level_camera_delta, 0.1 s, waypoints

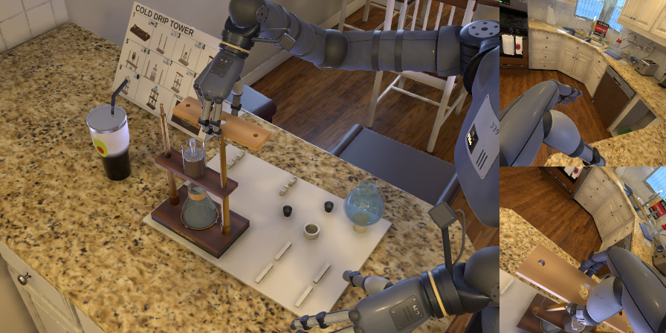R -51 709 878, 1 100 1, -58 1 -82, 48, tips 15 15 125, 24 78 125, 6 78 125, -10 42 56, -22 41 51. L 105 672 438, -63 59 51, 66 5 75, 96, tips 15 12 123, 21 -106 124, 4 -106 125, -13 -107 122, -28 -104 102. Base. Camera 1110, 0 69 73, 100 0 0

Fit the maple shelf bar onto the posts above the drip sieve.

R463503535499496500486t503536490i498481496m499482495r500499501l501500501 L500500500 B501500500
